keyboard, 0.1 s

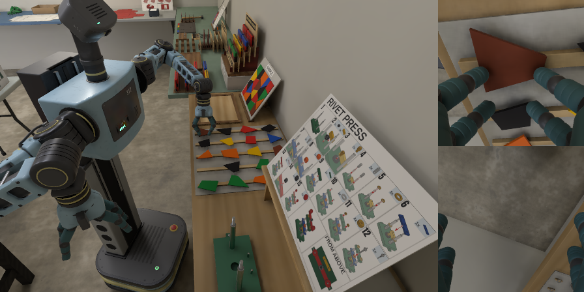R -282 518 318, -1 100 0, 86 0 50, 112, tips 19 -66 131, 19 66 131, -19 66 131, -19 -66 131. L -73 717 993, 0 97 -24, 100 0 0, 40, tips 19 28 131, 19 -28 131, -19 -23 130, -19 23 130. Base. Camera 747, 0 63 78, 100 0 0

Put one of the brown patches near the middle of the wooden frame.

L> r3 w1 x15
